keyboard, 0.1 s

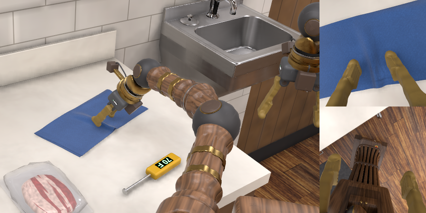R 337 569 914, 0 100 0, 100 0 -10, 100. L -54 791 1179, -47 83 29, 53 1 85, 42. Camera 1706, 6 53 84, 99 -12 0

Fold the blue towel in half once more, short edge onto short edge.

L> a6 f3 w4
